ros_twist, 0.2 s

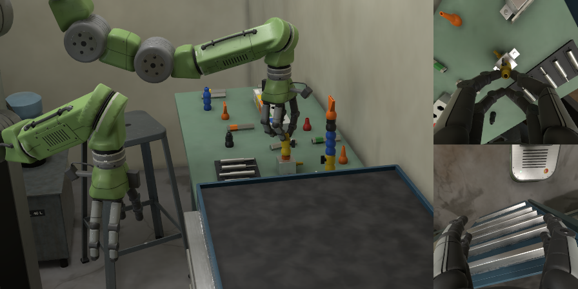R 360 -285 127, 0 0 -100, 0 100 0, 126, tips 18 -74 147, 18 74 147, -18 74 147, -18 -74 147. L 591 284 105, 0 0 -100, -43 -90 0, 12, tips 18 14 146, 18 -14 146, -18 -6 147, -18 6 147. Base. Camera 834 -1397 835, -22 89 -41, 98 22 -5

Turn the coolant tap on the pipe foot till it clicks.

right_twist: {linear: {x: 0.000, y: 0.000, z: 0.000}, angular: {x: 0.00, y: 0.00, z: 0.00}}
right_gripper: {position: 0.126}
right_thumb: {thumb_x: 0.000, thumb_y: 0.000, thumb_z: 0.000}
right_index: {index_x: 0.000, index_y: 0.000, index_z: 0.000}
right_middle: {middle_x: 0.000, middle_y: 0.000, middle_z: 0.000}
right_ring: {ring_x: 0.000, ring_y: 0.000, ring_z: 0.000}
left_twist: {linear: {x: 0.000, y: 0.000, z: 0.000}, angular: {x: 0.00, y: 0.00, z: 0.00}}
left_gripper: {position: 0.000}
left_thumb: {thumb_x: 0.000, thumb_y: -0.046, thumb_z: -0.023}
left_index: {index_x: 0.000, index_y: 0.064, index_z: -0.032}
left_middle: {middle_x: 0.000, middle_y: 0.064, middle_z: -0.039}
left_ring: {ring_x: 0.000, ring_y: -0.064, ring_z: -0.039}
cmd_vel: {linear: {x: 0.000, y: 0.000}, angular: {z: 0.00}}
